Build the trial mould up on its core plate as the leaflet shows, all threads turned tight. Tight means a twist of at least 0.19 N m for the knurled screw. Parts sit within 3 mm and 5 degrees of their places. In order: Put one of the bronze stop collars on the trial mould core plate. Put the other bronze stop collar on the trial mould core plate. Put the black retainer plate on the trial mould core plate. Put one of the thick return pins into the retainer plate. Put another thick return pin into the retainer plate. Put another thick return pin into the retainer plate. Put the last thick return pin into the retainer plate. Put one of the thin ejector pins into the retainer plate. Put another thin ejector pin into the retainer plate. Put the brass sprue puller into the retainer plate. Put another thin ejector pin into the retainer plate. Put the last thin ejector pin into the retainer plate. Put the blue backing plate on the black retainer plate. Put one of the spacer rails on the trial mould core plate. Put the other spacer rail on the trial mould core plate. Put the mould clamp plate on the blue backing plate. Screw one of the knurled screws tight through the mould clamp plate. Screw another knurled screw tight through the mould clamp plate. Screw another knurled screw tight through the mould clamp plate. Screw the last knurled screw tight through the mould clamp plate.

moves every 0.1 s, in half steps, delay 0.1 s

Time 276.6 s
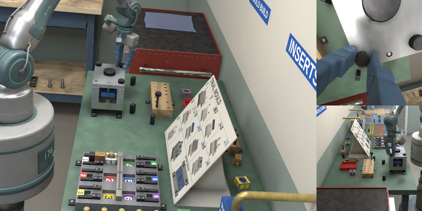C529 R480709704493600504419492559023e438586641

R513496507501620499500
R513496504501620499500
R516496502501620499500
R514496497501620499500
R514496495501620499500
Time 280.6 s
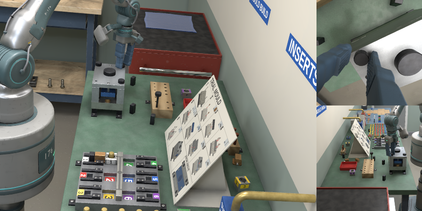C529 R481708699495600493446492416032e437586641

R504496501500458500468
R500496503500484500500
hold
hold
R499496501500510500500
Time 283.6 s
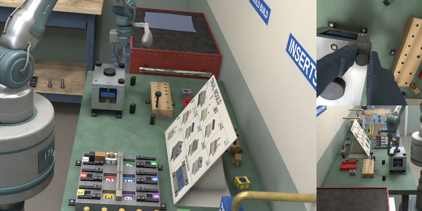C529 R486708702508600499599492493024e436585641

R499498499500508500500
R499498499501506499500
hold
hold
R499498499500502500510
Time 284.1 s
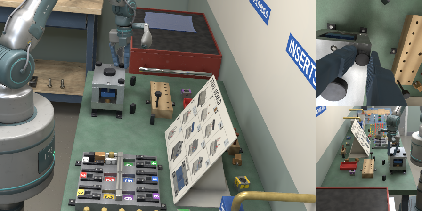C529 R486708702508600499599492488023e436585641

R499498499500502500507
hold
hold
R497496497
R500494497
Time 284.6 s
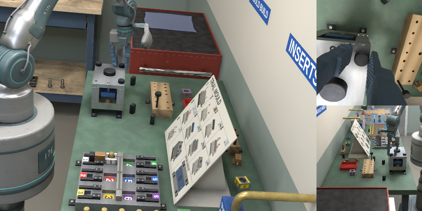C529 R486709702508600499599492488031e436585641

hold
R500496497
hold
hold
hold
R497480497
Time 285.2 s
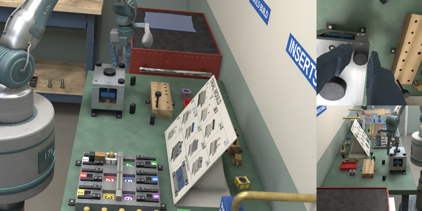C529 R486708702508600499599492488031e436585641

R497464497500498500500
R504458493500484500500
R513464485500466500500
R523474475500444500500
R530486468500426503500
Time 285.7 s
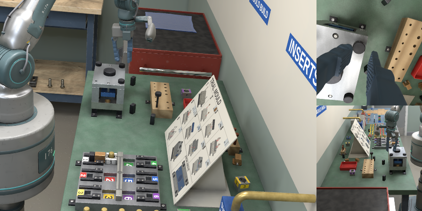C529 R489700700508600500600492505031e435582637

R535496464500420503500
R536502465499418501500
R535504464499416501500
R535506464499416501500
R535506464497416500500
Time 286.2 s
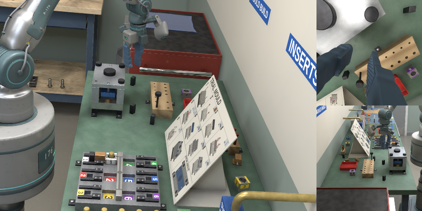C529 R499701691503600504569495573031e440581632

R535508464497418500500
R535510464497418500500
R536512462497416500500
R535514464497416500500
R535516464497418500500
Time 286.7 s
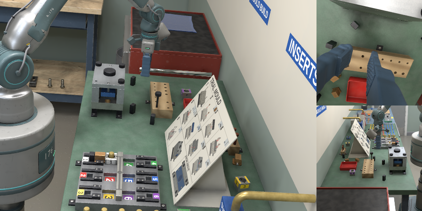C529 R510705680499600503490497599031e449585629

R536518462497418497500
R535522464497420497500
R529526469497432497500
R523530475499446499500
R513524485499468499500
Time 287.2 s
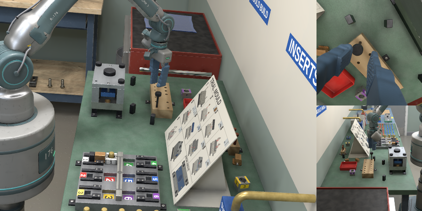C529 R518711672500600500434500575031e454588628

R503514492499486499500
R497504497
hold
hold
R499512499
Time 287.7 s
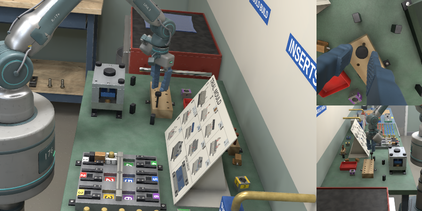C529 R519714671500600500426500567031e456590628

R499528499
R500532497
R501524496
R500512494
R499504496
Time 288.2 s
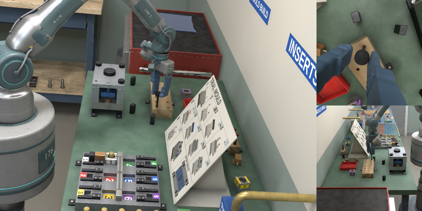C529 R520721671500600499426500567031e459594630

hold
hold
R497498500500500500469
hold
hold
hold
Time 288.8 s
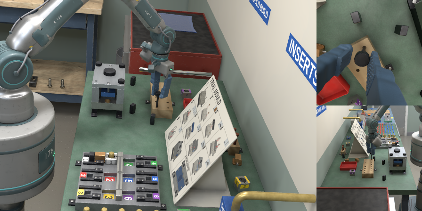C529 R520722671500600499426500567030e459594630

hold
hold
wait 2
R497480497
R497458497501498499500
R492426497501490499500
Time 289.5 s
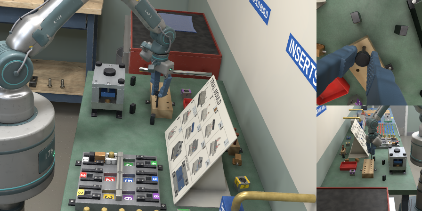C529 R520720671500600500426500567023e459593629

R482406495500478500500
R462404492499452501500
R446418488499428501500
R438432485500418500500
R437444486500416500500
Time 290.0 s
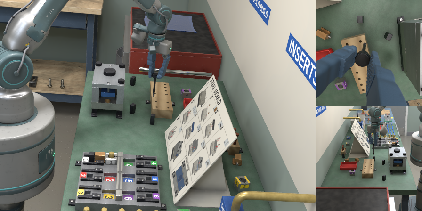C529 R512697669501600500405500531023e444579621

R437452486499414501500
R437456486499414501500
R437458486499414501500
R437460486499414501500
R437462486499414501500
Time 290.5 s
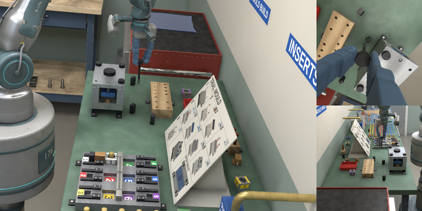C529 R495685666500600500412500453023e430570613

R438464485500416500500
R438468485500416500500
R437472486500414500500
R438478488499414501500
R438484488499416501500
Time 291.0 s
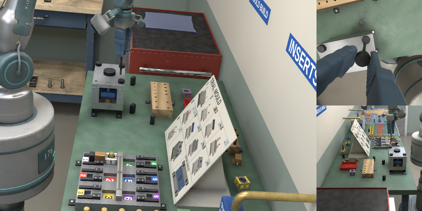C529 R480678663500600501465501406023e419565606

R439498486500418500500
R445512486500424500500
R458530488500442500500
R472542494500460500500
R486536497500480500500
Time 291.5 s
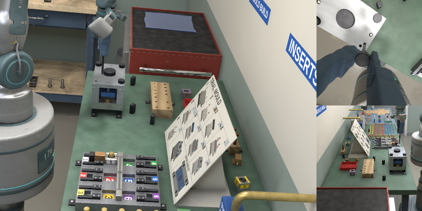C529 R466680660500600500534500406023e411563601

R493520498500494500500
R494506497
hold
hold
R499496499
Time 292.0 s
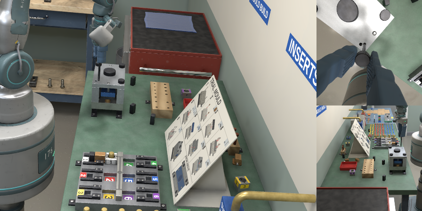C529 R464686660500600500543500410023e413563603

hold
R491498503
R483498508
R484502507
R490506504
R494508500
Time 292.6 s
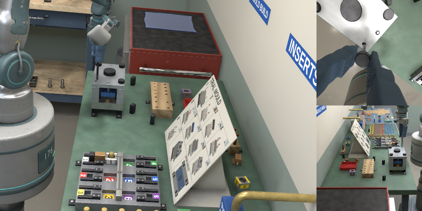C529 R462686661500600500543500410023e412563604

R496510499
R497508497
R497506497
R497502497
hold
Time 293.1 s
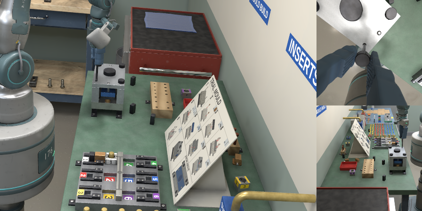C529 R462689661500600500543500410023e413564605

hold
R497516500
R497536500
R497552500
R497558500
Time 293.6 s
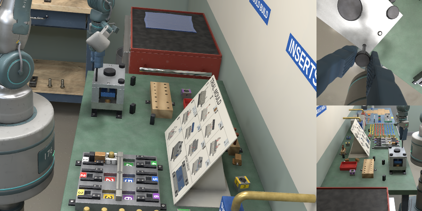C529 R462693661500600500543500410023e415564608

R496558499
R497550500
R497534500
R496518499501508499500
R493504498501548499500
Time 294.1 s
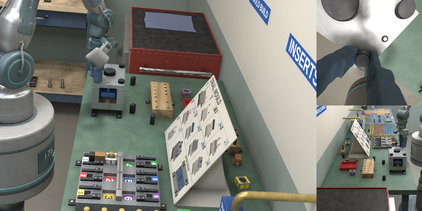C529 R461708661500600499542500409023e422568616

R490504498501594501500
R487504501501616501500
R489504503501620501500
R489504505501620501500
R490504507501620501500
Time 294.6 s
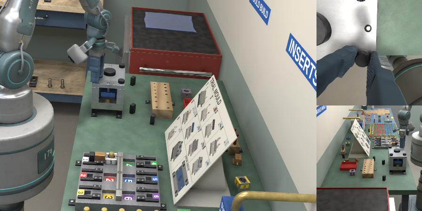C529 R459708661500600500465500406023e422568616

R493504510503620500500
R494504511503620500500
R497502511503620500500
R498502513503620500500
R503502511503620500500
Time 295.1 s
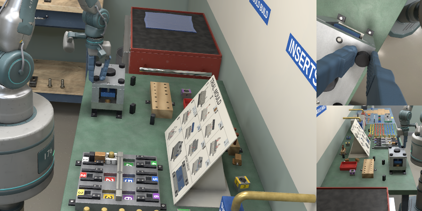C529 R457708664500600499401500490023e421568617

R505502511503620500500
R507502510501620499500
R510502507501620499500
R511502506501620499500
R511502503501620499500
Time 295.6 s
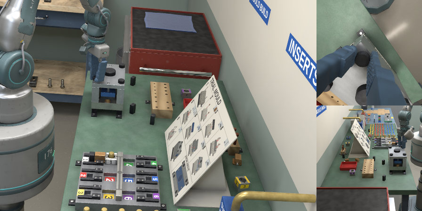C529 R459708666500600499457500590023e422569619

R511502500501620499500
R511502497501620499500
R511502495501620499500
R510502493501620499500
R507502490500620500500
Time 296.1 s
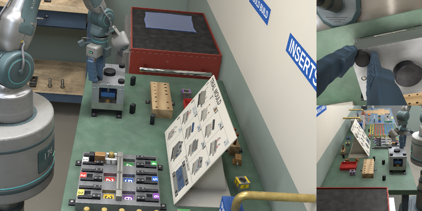C529 R462708666499600500553500585023e424570619

R506502489500620500500
R503502489499622499500
R500502489499614499500
R500502492500580500500
R499502496500544500500
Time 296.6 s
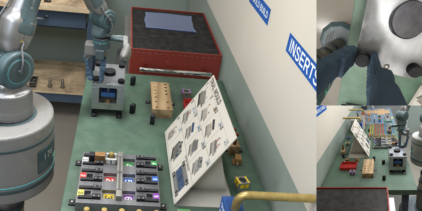C529 R463708664500600500600500492023e424569618

R499500499500518500500
R499500499500506500500
hold
hold
R500502500500500500510
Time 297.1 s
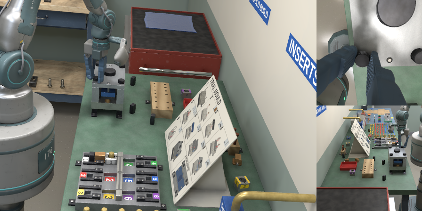C529 R463708663500600500596500472023e424569618

R500502500500500500509
hold
hold
hold
hold
R501498501501474499500
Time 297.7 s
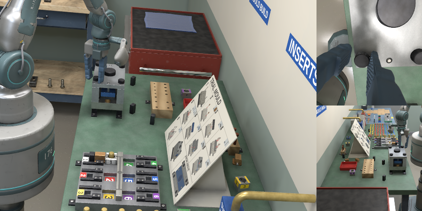C529 R463708663500600500596500472032e424569618

R504496507500430497500
R504496510500398497500
R497496511500388497500
R491496511501386499500
R487496510501386499500
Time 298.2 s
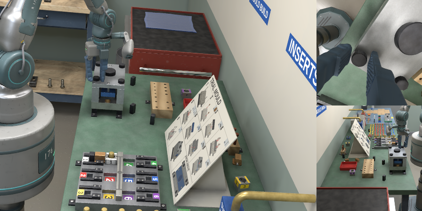C529 R464708666501600500589499547032e424569619

R487498507501386499500
R486498505501386499500
R483496503503386500500
R480496500503386500500
R482498495503388500500
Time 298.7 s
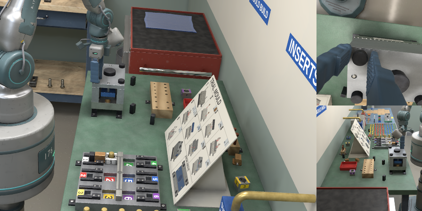C529 R460708668500600502502498600032e423569619

R483498494503388500500
R486498491501386501500
R488498487501386501500
R489498486500386503500
R492498483500386503500
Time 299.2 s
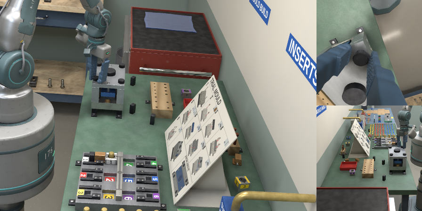C529 R457708666496600502414496550032e422569618

R495498483501386501500
R497498483499386501500
R502498484499386501500
R506498486499388501500
R507498485499388501500
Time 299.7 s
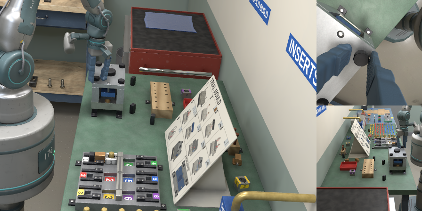C529 R457708662495600496420494440032e423569618

R510496487497386500500
R513496490499386499500
R514498495499388499500
R514498497497388500500
R513498502496386499500
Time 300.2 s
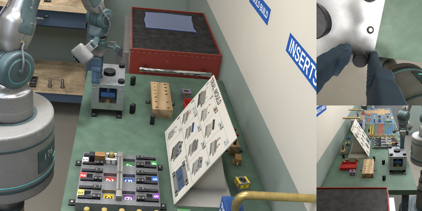C529 R461708660500600493503493400032e423569618

R507498504499406499500
R500496506499442499500
R499496504500474497468
R497498503501492499500
hold
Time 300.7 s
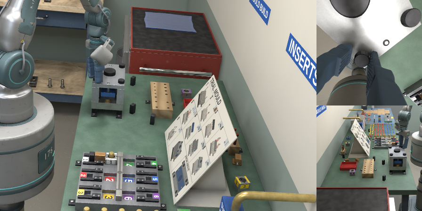C529 R462708661505600493559491420024e422569619

hold
R496498499500528500500
R490498496500576500500
R487498496500610500500
R486498500500620500500
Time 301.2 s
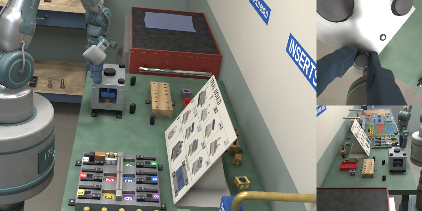C529 R461708661502600491516491402024e422569619

R486498503500620500500
R486498505501622501500
R489498508503622500500
R490498510501622499500
R493498513500622500500
